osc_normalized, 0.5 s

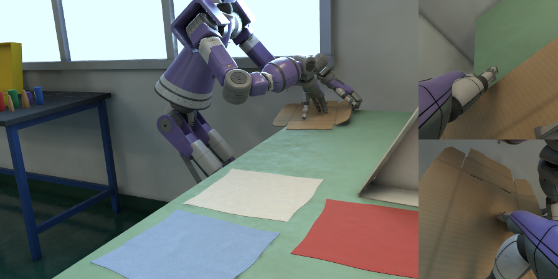R 450 -77 812, -4 -17 -98, 31 94 -18, 96, tips 15 -6 124, 25 140 101, 4 151 104, -9 132 108. L 561 51 803, 0 6 -100, -100 -8 0, 0, tips 65 -96 80, 24 -80 104, 5 -84 111, -14 -78 106. Base. Camera 755 -1840 1228, -37 89 -27, 93 37 -8

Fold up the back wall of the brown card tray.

[0.000, 0.000, 0.000, 0.000, 0.000, 0.000, -1.00, 0.000, 0.000, 0.000, 0.000, 0.000, 0.000, 0.000, 0.000, 0.000, 0.000, 0.000, 0.000, -0.061, -0.008, 0.076, 0.000, 0.000, 0.000, 1.00, 0.000, 0.000, 0.000, 0.000, 0.000, 0.000, 0.000, 0.000, 0.000, 0.006, 0.002, -0.005, 0.000, 0.000, 0.000]
